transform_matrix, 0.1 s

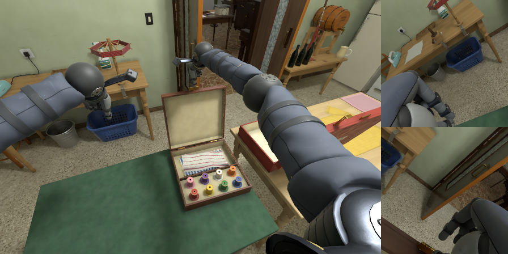R 795 -412 1201, 7 -8 -99, 98 -20 8, 7, tips 15 31 125, 16 62 126, 6 43 74, -10 41 66, -21 39 60. L 654 -10 1257, 9 1 -100, -100 -5 -9, 0, tips 14 -39 124, 19 -50 125, 6 -44 68, -10 -41 61, -21 -40 55. Base. Head -28 43. Camera 123 -39 1625, 65 -34 -68, -47 -88 0
right matrix: 0.206 0.976 0.067 0.795 0.976 -0.200 -0.085 -0.412 -0.070 0.082 -0.994 1.201; gripper: 0.007; thumb: 0.015 0.031 0.125; index: 0.016 0.062 0.126; middle: 0.006 0.043 0.074; ring: -0.010 0.041 0.066; little: -0.021 0.039 0.060
left matrix: 0.049 -0.995 0.086 0.654 -0.999 -0.048 0.005 -0.010 -0.001 -0.086 -0.996 1.257; gripper: 0.000; thumb: 0.014 -0.039 0.124; index: 0.019 -0.050 0.125; middle: 0.006 -0.044 0.068; ring: -0.010 -0.041 0.061; little: -0.021 -0.040 0.055
base: 0.000 0.000 0.000
head: -0.489 0.751

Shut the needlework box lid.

right matrix: 0.206 0.976 0.066 0.794 0.976 -0.201 -0.085 -0.412 -0.070 0.082 -0.994 1.195; gripper: 0.006; thumb: 0.015 0.032 0.124; index: 0.015 0.062 0.126; middle: 0.007 0.043 0.073; ring: -0.010 0.040 0.066
left thumb: 0.014 -0.043 0.122; index: 0.019 -0.052 0.125; middle: 0.006 -0.044 0.069; ring: -0.010 -0.042 0.061
